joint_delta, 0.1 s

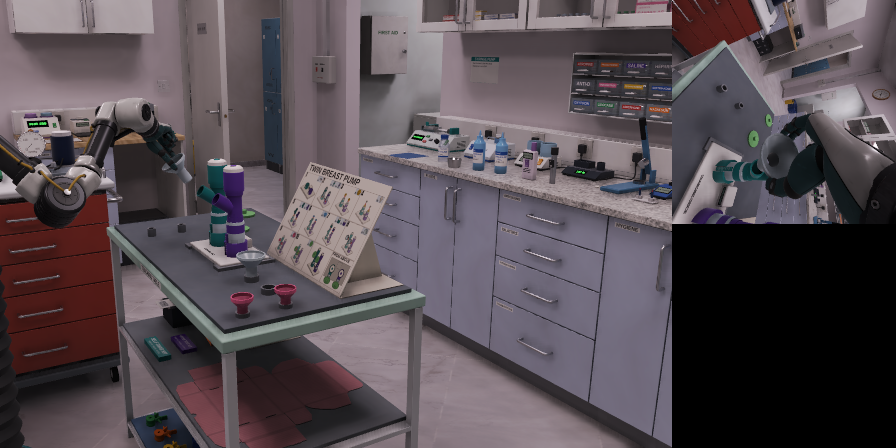R joints 20 37 117 43 -74 -38, 543 -347 292, 50 -29 -82, 66 74 15, 69, tips 15 7 124, 24 91 126, 6 91 125, -10 43 56, -22 41 51. Torso joints 427. Base. Camera -872 -1688 613, 84 48 -26, 49 -87 0

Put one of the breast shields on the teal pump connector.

R508485487490504485485t500519498i499491500m500489499r500500500l500500500 B500500500
